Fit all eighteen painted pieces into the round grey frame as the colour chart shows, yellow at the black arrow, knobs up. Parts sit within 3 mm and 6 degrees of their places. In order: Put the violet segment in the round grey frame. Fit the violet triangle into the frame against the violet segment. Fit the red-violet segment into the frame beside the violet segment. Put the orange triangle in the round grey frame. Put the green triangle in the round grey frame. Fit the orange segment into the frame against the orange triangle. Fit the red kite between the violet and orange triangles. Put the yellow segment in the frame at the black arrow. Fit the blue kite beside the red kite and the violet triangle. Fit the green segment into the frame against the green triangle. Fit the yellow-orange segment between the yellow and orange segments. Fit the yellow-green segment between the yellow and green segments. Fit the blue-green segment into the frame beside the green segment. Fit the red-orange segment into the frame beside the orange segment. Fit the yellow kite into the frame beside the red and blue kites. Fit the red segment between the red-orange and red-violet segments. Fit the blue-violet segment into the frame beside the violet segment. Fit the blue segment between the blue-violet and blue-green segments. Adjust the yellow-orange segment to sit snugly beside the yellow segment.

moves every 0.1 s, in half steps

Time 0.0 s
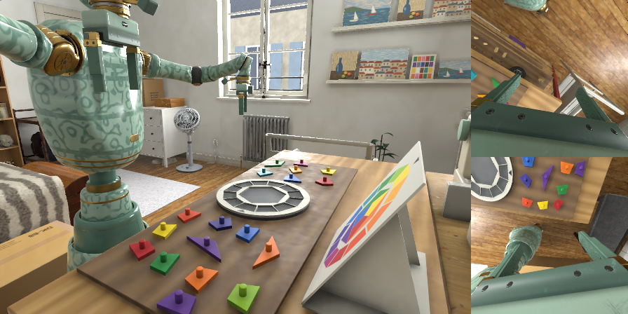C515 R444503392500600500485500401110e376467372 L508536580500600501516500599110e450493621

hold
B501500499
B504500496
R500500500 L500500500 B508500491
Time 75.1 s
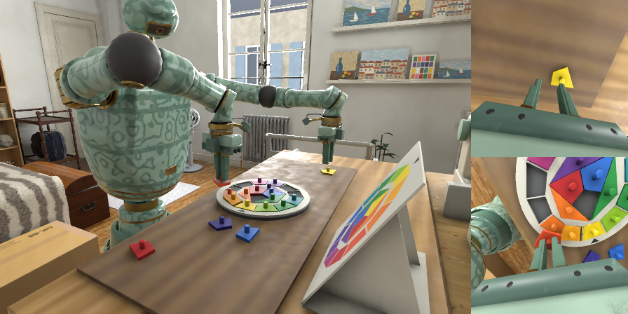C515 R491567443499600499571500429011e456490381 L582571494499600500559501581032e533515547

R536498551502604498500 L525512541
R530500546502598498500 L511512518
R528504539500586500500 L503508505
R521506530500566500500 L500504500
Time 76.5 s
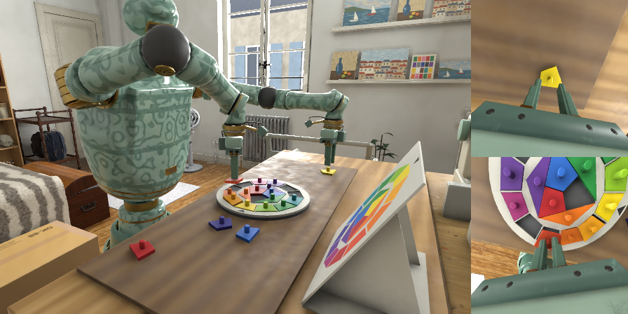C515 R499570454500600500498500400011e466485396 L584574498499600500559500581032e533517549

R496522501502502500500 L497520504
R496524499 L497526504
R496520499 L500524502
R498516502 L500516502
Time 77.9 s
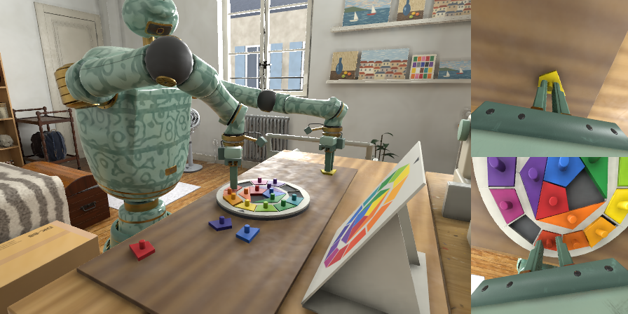C515 R498578454500600500497500400032e468490396 L584580498499600500559500581011e532520549

L498500500
R500498500 L498498500
R500490500 L498486502
R500482498 L498472500
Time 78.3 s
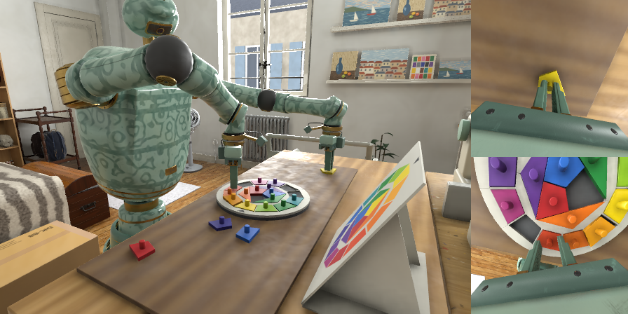C515 R498576454500600500497500400032e468489396 L584579499499600500559500581011e532519549

R496472497500498500500 L496458497498504500500
R492468490500494500500 L489450492500510500500
R481470468500480500500 L470454476500530500500
R465478443500464500500 L447466454500554500500
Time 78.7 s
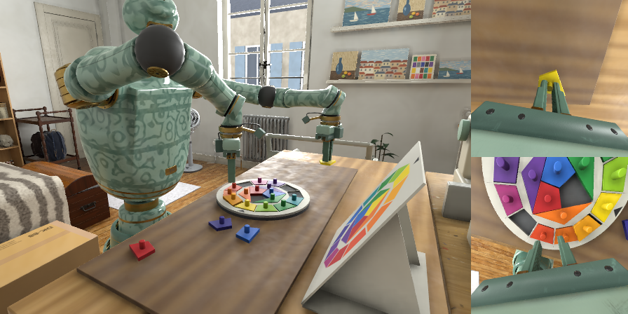C515 R495570449500600500508500400032e464485393 L580569495500600500571500570011e533516551

R449488418500446500500 L425480432500578500500
R440496400500434500500 L409492417500596500500
R436500391498430502500 L400500411500604500500
R434500389498428502500 L398500411500606500500
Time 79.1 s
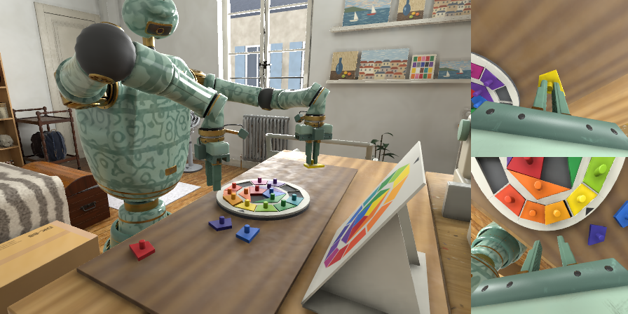C515 R483569428500600501553500415032e447488374 L561568477500600500600500507011e533518546

R432500389498428502500 L400500411500604500500
R432502389498428500500 L400498409500606502500
R432502389498428502500 L400498409500606500500
R432500389498428502500 L400498411500604500500
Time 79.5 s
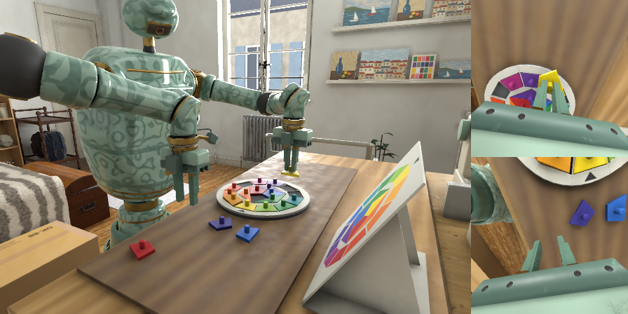C515 R469569404500600500589500454032e419494360 L539568458500600500575500434011e531521532

R432500389498428502500 L400498411498604500500
R434500391498430502500 L403498414498602500500
R440504402498436502500 L412502422498594500500e462524418
R449508418498446502500 L428506437498578500500e462524430
